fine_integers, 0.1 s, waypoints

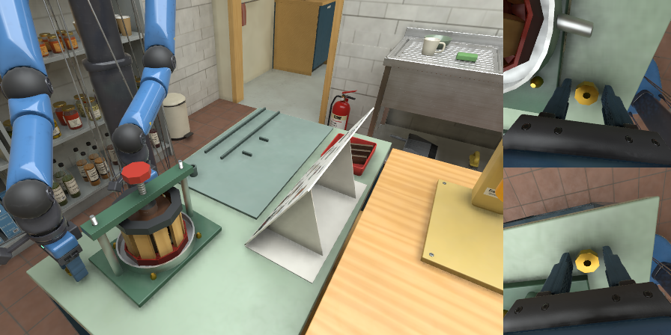R 589 -319 816, 0 0 -100, -93 -37 0, 50. L 472 -97 816, 0 0 -100, -93 -37 0, 50. Base. Camera 1174 -204 1420, -66 45 -60, 57 82 -1
58861,-31942,81641,-25992,17627,43,4975,47162,-9654,81552,-26041,17566,-34,4982,0,0,0

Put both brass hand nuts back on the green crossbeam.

58850,-31903,81727,-25943,17654,-39,2375,47162,-9654,81552,-26042,17566,-40,2382,5,-33,-5
